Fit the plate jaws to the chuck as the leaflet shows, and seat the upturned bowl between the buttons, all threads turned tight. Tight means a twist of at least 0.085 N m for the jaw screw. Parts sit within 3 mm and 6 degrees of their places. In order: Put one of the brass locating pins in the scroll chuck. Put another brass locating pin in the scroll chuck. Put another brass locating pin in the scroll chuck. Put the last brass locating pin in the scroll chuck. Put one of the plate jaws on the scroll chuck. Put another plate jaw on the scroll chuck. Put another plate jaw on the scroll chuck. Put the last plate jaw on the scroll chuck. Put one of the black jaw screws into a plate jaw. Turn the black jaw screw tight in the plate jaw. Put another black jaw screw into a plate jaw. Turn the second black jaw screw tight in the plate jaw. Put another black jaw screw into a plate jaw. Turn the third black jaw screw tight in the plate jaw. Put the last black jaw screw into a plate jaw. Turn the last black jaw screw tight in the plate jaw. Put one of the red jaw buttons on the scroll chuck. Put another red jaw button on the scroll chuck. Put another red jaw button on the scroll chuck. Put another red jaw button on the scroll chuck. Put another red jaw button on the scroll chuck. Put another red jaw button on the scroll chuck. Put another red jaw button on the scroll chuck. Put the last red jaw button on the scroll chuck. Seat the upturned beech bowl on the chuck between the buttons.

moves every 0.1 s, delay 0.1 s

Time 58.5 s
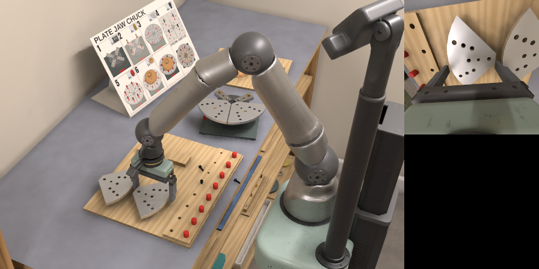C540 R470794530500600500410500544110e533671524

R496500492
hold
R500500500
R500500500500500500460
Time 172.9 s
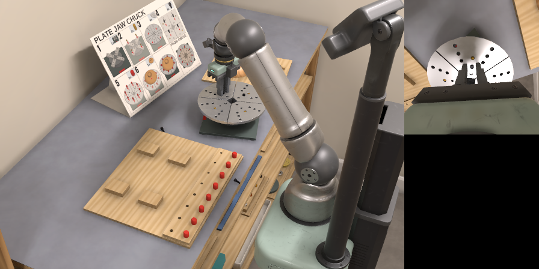C540 R523779634500600500571500570020e532679554

R501479495500494500500
R502482486502484502500
R502491478503475504500
R503496473502471505500
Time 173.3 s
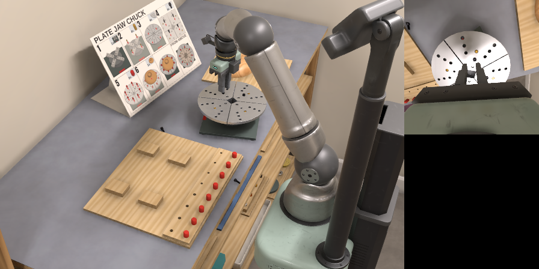C540 R524772629496600502553500585020e540672548

R503499473502470504500
R503501474501470505500
R503501473501470505500
R503501474500470505500
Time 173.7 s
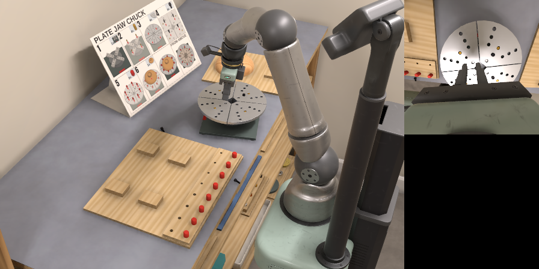C540 R525772618489599502516500599020e549666543

R503501473499470505500
R503501474499470505500
R503500474499470505500
R502500473498470505500
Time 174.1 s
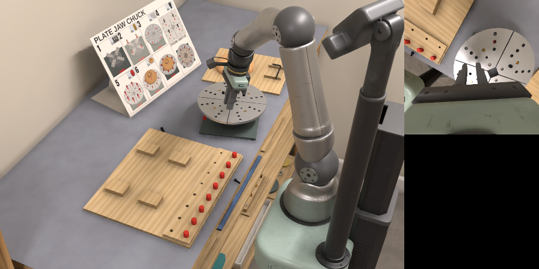C540 R526773606482598495470500595020e559663540

R503501473497470504500
R503501473496470504500
R503501474496470504500
R503501474496470503500
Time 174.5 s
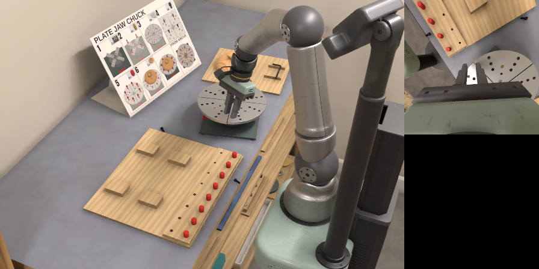C540 R527773594481596482430500572020e564661538

R503501474495470502500
R503501473495470502500
R503501473495470502500
R503501473495471501500
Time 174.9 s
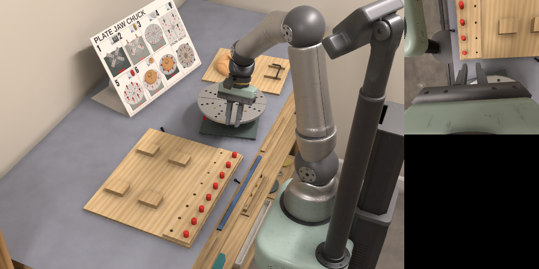C540 R529773583489594468406500533020e564661537

R503501474494471500500
R503500474494470500500
R502501474495470500497
R503501473495470499500
